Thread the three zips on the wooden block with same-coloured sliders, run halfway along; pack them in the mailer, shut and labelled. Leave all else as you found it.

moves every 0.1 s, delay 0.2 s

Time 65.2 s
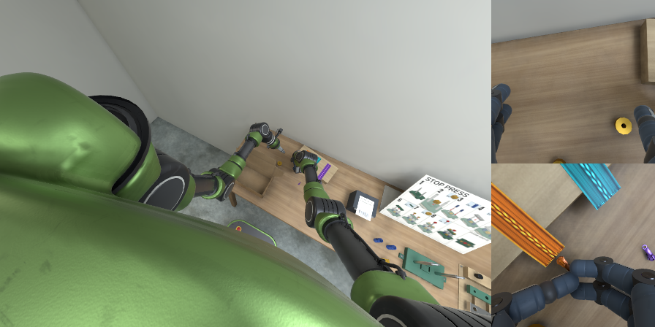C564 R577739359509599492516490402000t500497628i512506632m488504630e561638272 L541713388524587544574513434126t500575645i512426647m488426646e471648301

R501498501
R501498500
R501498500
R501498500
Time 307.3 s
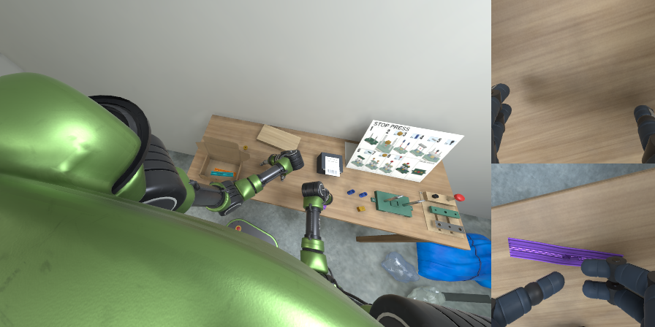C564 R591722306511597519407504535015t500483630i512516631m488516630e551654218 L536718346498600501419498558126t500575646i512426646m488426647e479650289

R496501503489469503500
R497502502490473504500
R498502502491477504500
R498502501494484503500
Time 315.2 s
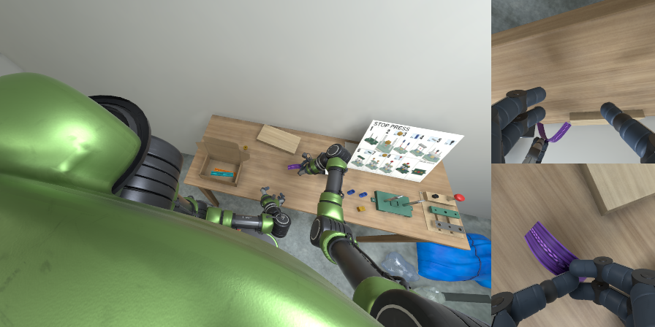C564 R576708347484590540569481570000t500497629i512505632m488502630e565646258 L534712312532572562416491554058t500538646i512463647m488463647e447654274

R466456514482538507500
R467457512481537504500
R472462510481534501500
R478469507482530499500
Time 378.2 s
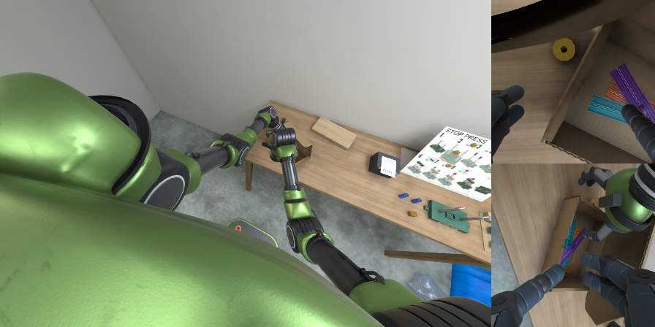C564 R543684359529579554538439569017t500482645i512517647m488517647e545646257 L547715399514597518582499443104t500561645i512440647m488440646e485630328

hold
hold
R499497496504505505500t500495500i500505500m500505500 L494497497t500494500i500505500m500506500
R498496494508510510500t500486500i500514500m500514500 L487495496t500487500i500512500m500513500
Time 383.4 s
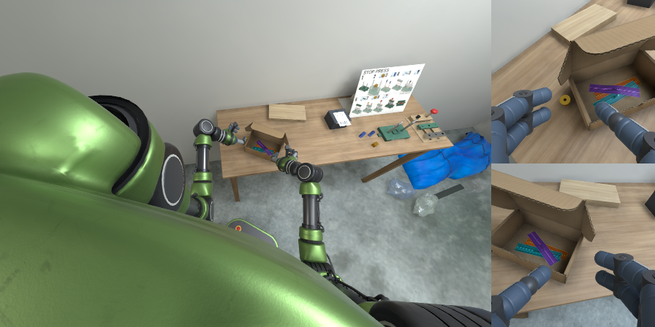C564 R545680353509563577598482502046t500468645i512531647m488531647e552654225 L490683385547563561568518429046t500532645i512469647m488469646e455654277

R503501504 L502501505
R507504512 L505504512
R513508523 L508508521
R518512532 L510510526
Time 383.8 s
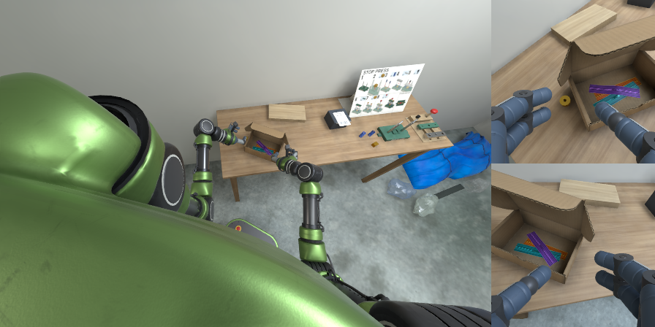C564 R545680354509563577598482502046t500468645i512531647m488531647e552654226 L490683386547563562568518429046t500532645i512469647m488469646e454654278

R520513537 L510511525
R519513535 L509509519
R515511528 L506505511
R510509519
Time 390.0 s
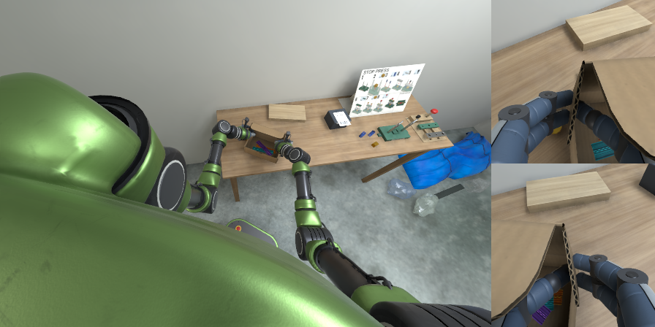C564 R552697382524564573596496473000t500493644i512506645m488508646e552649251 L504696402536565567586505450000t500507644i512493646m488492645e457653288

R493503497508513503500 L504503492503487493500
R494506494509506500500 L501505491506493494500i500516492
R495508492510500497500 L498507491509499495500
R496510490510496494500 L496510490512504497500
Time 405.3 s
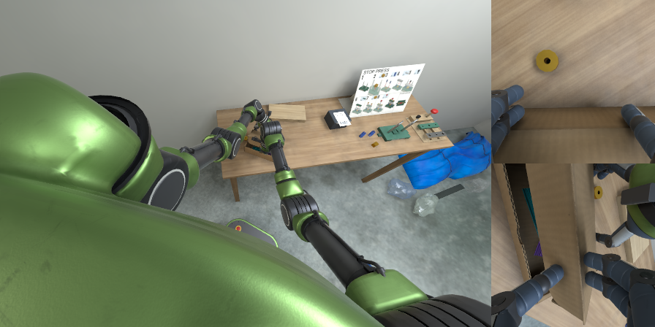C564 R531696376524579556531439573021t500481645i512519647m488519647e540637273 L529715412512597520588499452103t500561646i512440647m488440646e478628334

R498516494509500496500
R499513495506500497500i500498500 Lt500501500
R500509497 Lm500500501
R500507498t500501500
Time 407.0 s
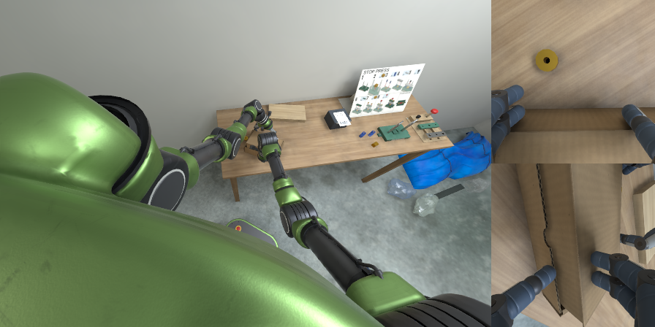C564 R529706371522581554531441575037t500472645i512527647m488527646e540639270 L529715412512597520588499452104t500562645i512440647m488441646e478628334

R500512497494500503500t500501500m500498500
R500513497i500498500m500497500 Lt500500501
R500513497i500498500
R500509498499500500500 Lt500499500
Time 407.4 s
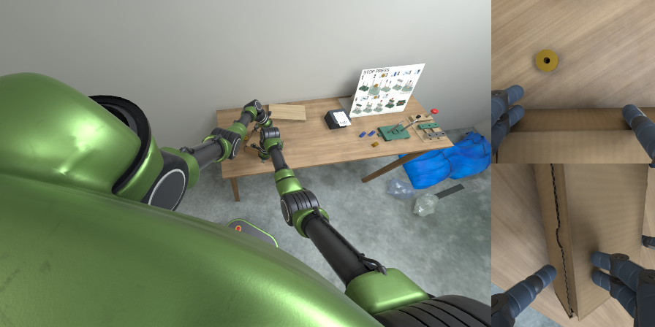C564 R528710370518588543534453582037t500473646i512527646m488527647e540634277 L529715411512597520588499452104t500562645i512440647m488440646e478628334

Rm500496499
hold
Rm500496499
Rm500496499
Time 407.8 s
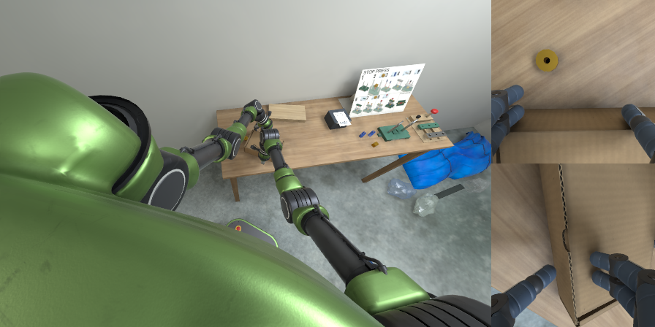C564 R528713370518589542534454582036t500473646i512526646m488527647e540633278 L529715411512597520588499452104t500561646i512440647m488440646e478628334

hold
Rm500496499 L500498500
R501498499 L501497502
R501496499 L502495504501500499500
R501493499 L503491505503500499500
R500488498501500500500m500499500 L503485504506500498500
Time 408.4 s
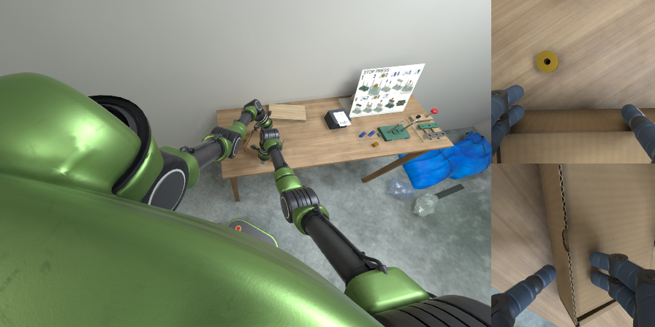C564 R528713370518589542534455582035t500473646i512525646m488525646e540633279 L529715412512597520588499452104t500561645i512440647m488440646e478627334

R499483496503500499500i500500501m500502501 L502478501510500496500
R498476494506500498500i500501501 L497470499514500494500
R497469490510500496500i500501500 L488464498517499493500
R495463487513500495500 L477461498516499493500
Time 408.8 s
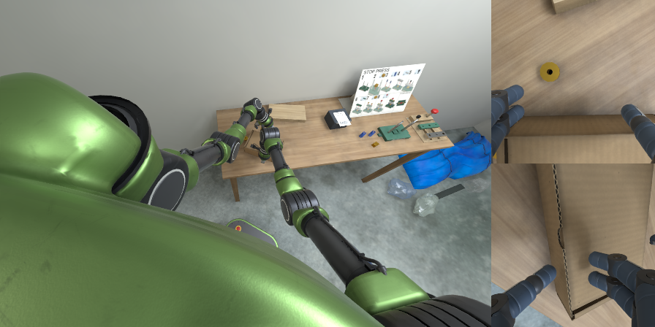C564 R528709369518588543534453582034t500473646i512525647m488524646e540634276 L530710414515595527588500452104t500561645i512440647m488440646e477630331

R494461483515500494500m500501500 L465462499514499495500
R495468484513500495500 L466470500510500496500
R497480489 L477482500
R499491495504500498500
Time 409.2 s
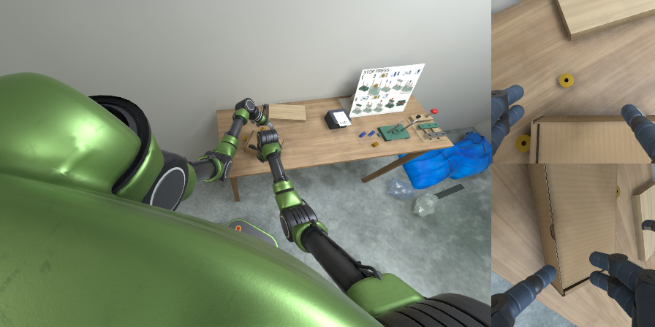C564 R526697366523580555531440574035t500473646i512526647m488525647e540642266 L522697415521588543588502453104t500561645i512440647m488440646e469642318

hold
hold
hold
hold
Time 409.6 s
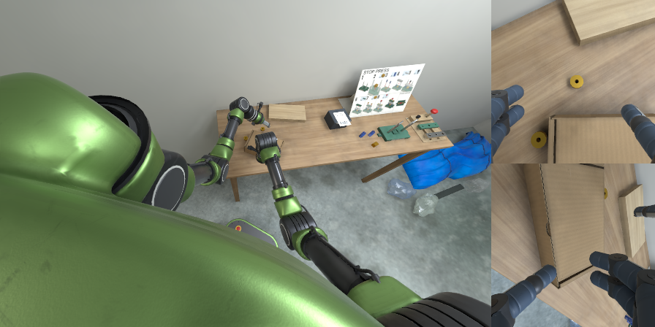C564 R526694365525577559529436571035t500473646i512526647m488525647e540645260 L518695415523586546588502453104t500561645i512440647m488440646e466644314

hold
L500499498
R500500499
R500500499
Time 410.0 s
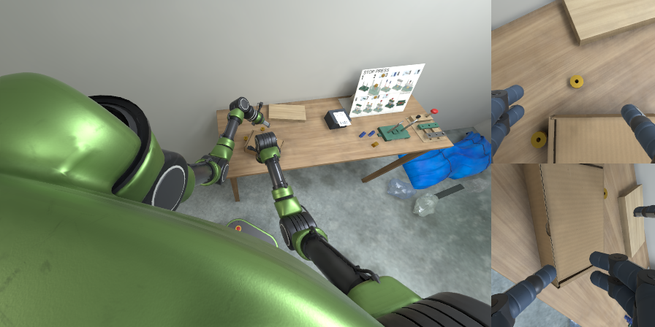C564 R526694364525577559529436571035t500473646i512526647m488525647e540645260 L518695415522586546588502453104t500561645i512440647m488440646e466644314

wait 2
R508496495501500500500t500503500i500497500m500498500 Lt500495500i500504500m500505500
R518494491502499499500t500506498i500496499m500495499 Lt500487500i500512500m500513500
R535494485504499499500t500502500i500497500m500498500
R549497480505499498500i500499500m500499500 Lt500488500i500512500m500513500
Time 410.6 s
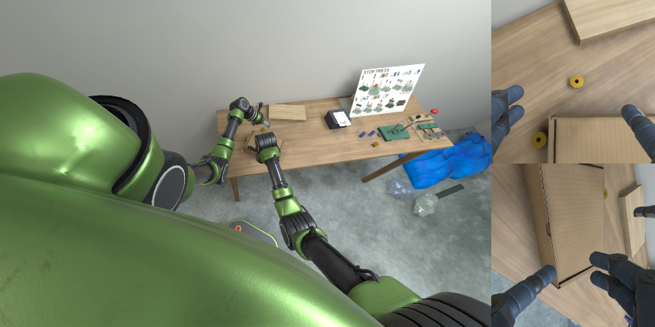C564 R526694364525576560529436571035t500474646i512526647m488525647e540645260 L518695415522586546588502453102t500560645i512441647m488441646e466644314

R559499476505499498500 Lt500488500i500512500m500513500
R563502474505498498500 Lt500488500i500512500m500513500
R564503474504498498500 Lt500488500i500512500m500512500
R564504474504498498500 Lt500488500i500512500m500512500
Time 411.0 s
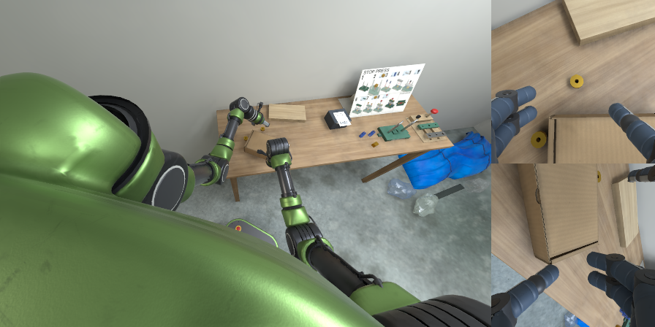C564 R540692359525573563527432568030t500476646i512523646m488523647e546649251 L518695415523586546588502453073t500545645i512455647m488456646e466644314

R564503474504499498500 Lt500488500i500512500m500512500
R565503474504499498500 Lt500488500i500512500m500512500
R565503474505499498500 Lt500497500i500503500m500502500
R565503474505499498500 Lt500487496i500511497m500510498
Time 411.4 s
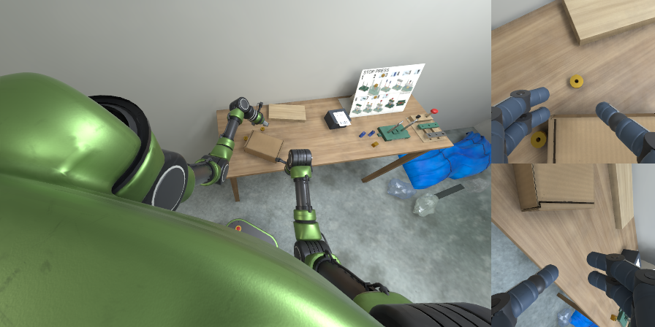C564 R562694351524570567525428565030t500476646i512523646m488523647e551653239 L518695415523586546588502453045t500531645i512468647m488470646e466644315

R565503473504499498500 Lt500498500i500502500m500501500
R565501474504499498500 Lt500487496i500511497m500510497
R565501474504499498500 Lt500502502i500500501m500500501
R564501474504500498500 Lt500494498i500506499m500506499
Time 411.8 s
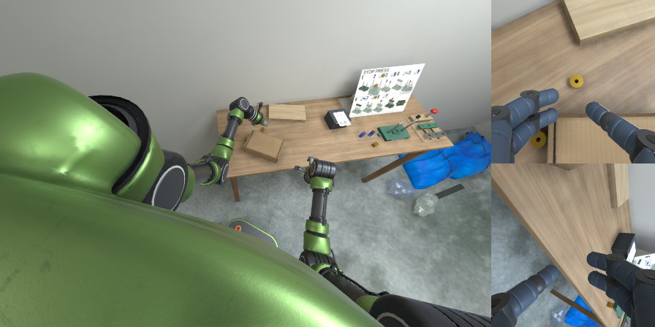C564 R584695343524566571522425562030t500476646i512523646m488523647e554654230 L518695415523586546588502453025t500520644i512478645m488479646e466644315

R564501474504500498500 Lt500505503i500498502m500498502
R564500475503499498500 Lt500504501
R565500475503499498500 Lt500505502m500497501
R565500475503499498500
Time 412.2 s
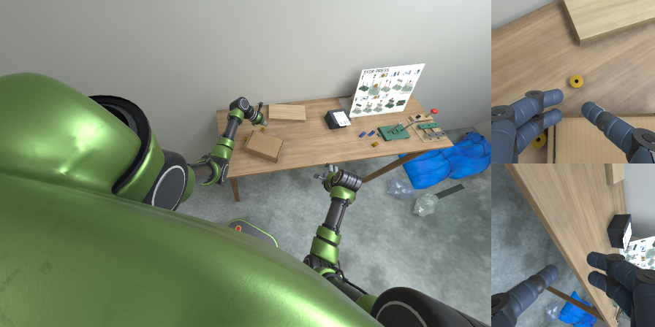C564 R605695334524562575520422559030t500476646i512523646m488523647e555654227 L518695415522586546588502453018t500517644i512482646m488482645e466644315

R565501474504499499500
R565501474504499499500
R565500474504500498500
R564500474504500498500
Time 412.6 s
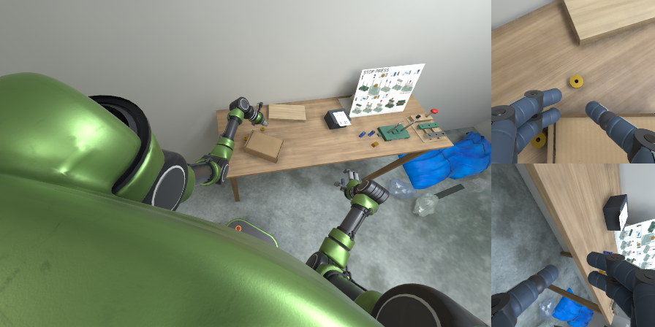C564 R627695326524559577518419556030t500476646i512523646m488523647e559654229 L518695415522586546588502453025t500522646i512480647m488479646e466644315

R564501474504499498500
R564501475504499498500
R564502475504499498500
R565502474504499498500
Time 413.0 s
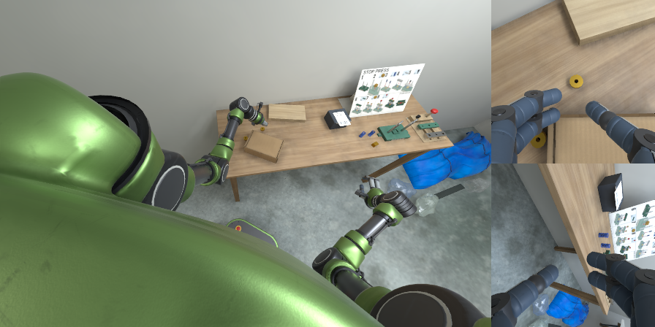C564 R646696319524555580516416552030t500476646i512523646m488523647e568652232 L518695415522586546588502453026t500522646i512480647m488479646e466644315

R565503474504499499500
R561502475504499499500
R543501482503499499500
hold
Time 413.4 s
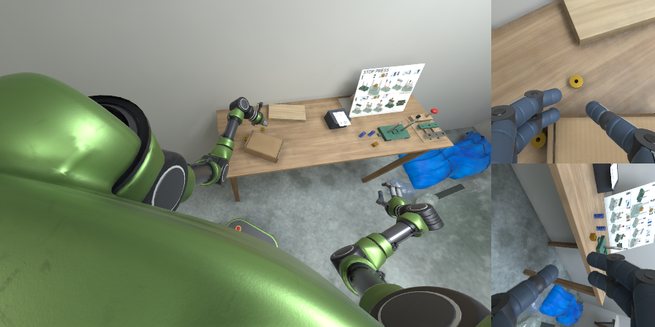C564 R671697310523550584514413548030t500476646i512523646m488523647e582648235 L518695415522586546588502453026t500522646i512480647m488479646e466644315

hold
hold
R498499499
hold
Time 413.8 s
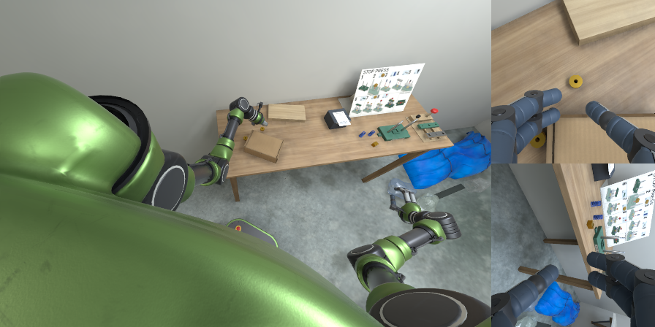C564 R682697306522547585513412545030t500476646i512523646m488523647e591644235 L518695415522586546588502453026t500522646i512480647m488479646e465644315

hold
hold
R499500501 L499500501
hold
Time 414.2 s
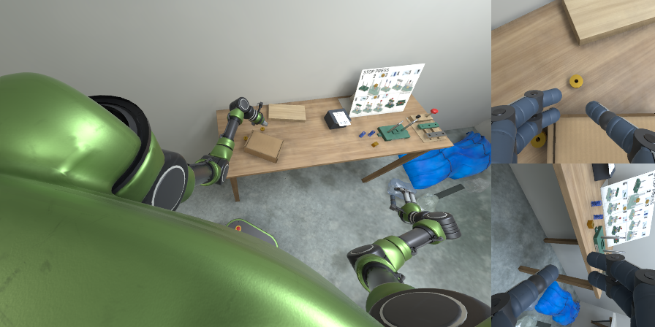C564 R682697305522547585512412546030t500476646i512523646m488523647e591644235 L518695415522586546588502453026t500522646i512480647m488479646e466644315

hold
hold
hold
B501500501
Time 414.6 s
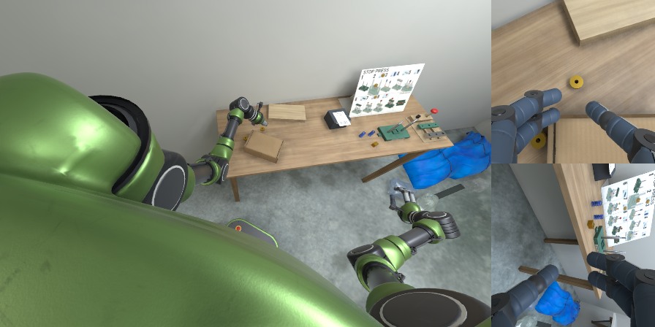C564 R682698306522547585513412546030t500476646i512523646m488523647e591644235 L518695416522586546588502453026t500522646i512480647m488479646e466644315

B505498508
B514494522
B524489539
B533485553
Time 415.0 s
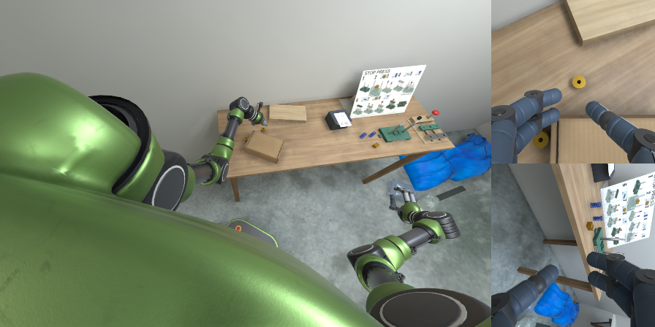C564 R682697306522547585512412545030t500476646i512523646m488523647e591644235 L518694416522586546588502453026t500522646i512480647m488479646e467644316

B540483563
B544482569
B545482571
B543482569
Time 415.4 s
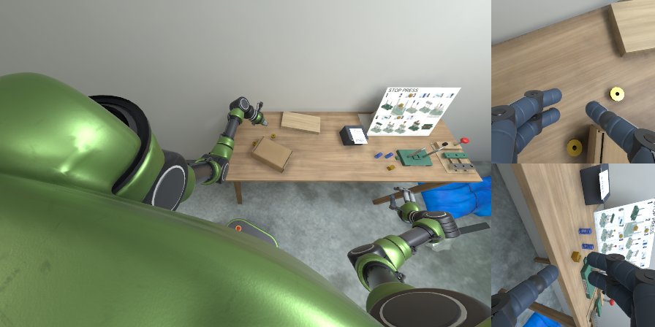C564 R682698307522547585513412546030t500476646i512523646m488523647e589644232 L518695416522586546588502453026t500522646i512480647m488479646e466644315

B539484563
B533487553
B525490540
B515493525
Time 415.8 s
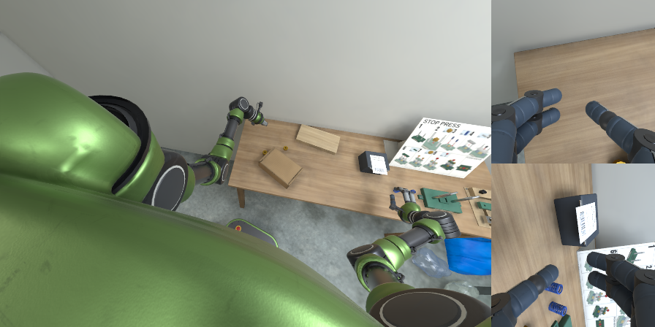C564 R681698306522547585513412546030t500476646i512523646m488523647e589644232 L517695415522586546588502453026t500522646i512479647m488479646e465644314

hold
hold
hold
hold
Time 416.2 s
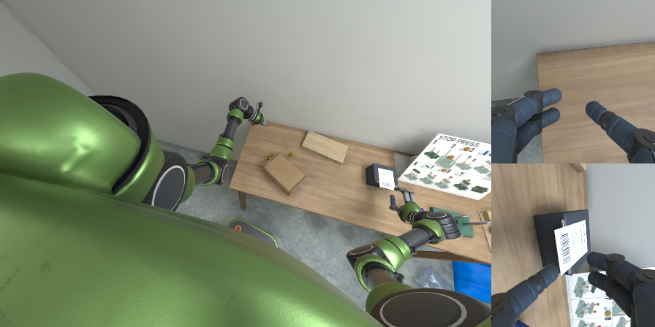C564 R681698305522548585513412546030t500476646i512523646m488523647e590644234 L517695414522586546588502453026t500522646i512479647m488479646e464644313

hold
hold
hold
hold
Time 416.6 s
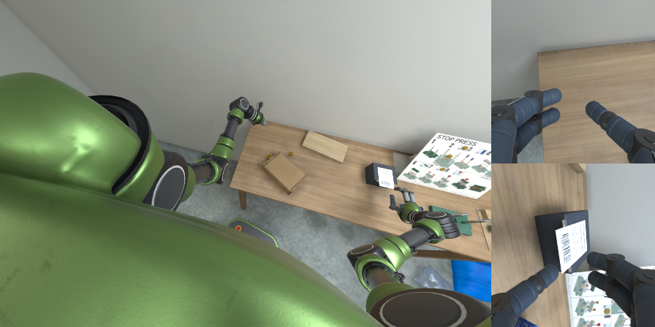C564 R682698306522547585513412546030t500476646i512523646m488523647e592644236 L518695416522586546588502453026t500522646i512479647m488479646e466644315

hold
hold
hold
hold
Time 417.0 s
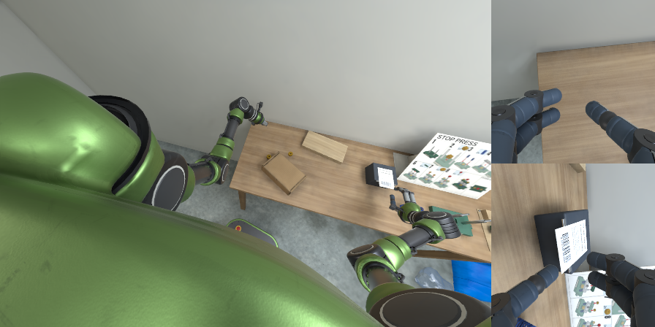C564 R682698306522547585513412546030t500476646i512523646m488523647e591644235 L518695415522586546588502453026t500522646i512479647m488479646e466644315

R499496497
R498493495
R498496496
R499501500500501499500
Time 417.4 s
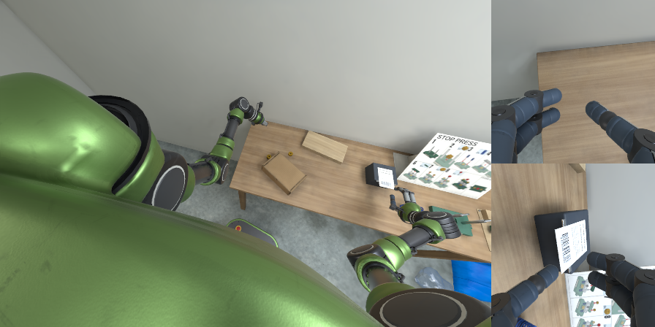C564 R682697306522547585513412546030t500476646i512523646m488523647e591644235 L518695416522586546588502453026t500522646i512479647m488479646e466644315

hold
R500502502
hold
hold
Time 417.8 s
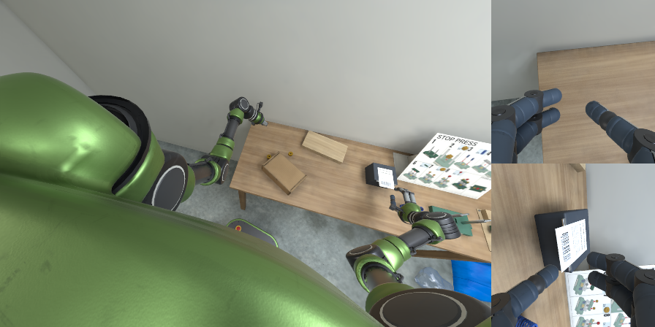C564 R682697305523547585512412546030t500476646i512523646m488523647e591644235 L518695416522586546588502453026t500522646i512479647m488479646e466644315

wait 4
R499498499
hold
hold
hold
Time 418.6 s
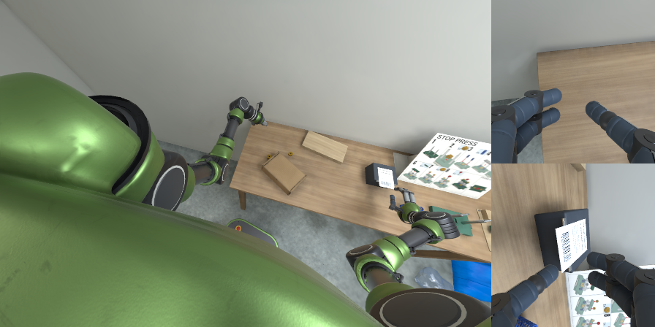C564 R682698306524547585512412546030t500476646i512523646m488523647e591644235 L518695416522586546588502453026t500522646i512479647m488479646e466644315

R500509504
R502520508
R503527514
R504527518
R505521523
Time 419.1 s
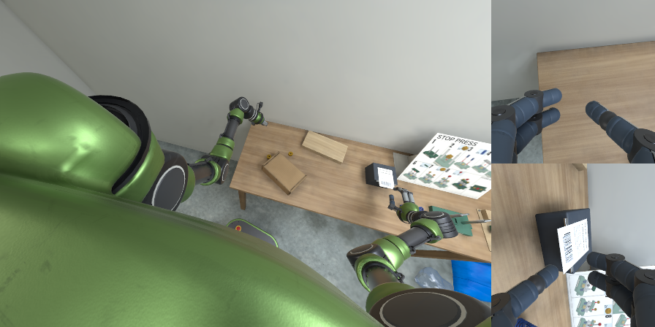C564 R682700307523547585512412546030t500476646i512523646m488523647e592644236 L518695416522586546588502453026t500522646i512479647m488479646e466644315

R506516525500500500500
R505509523
R504504519
R502501511
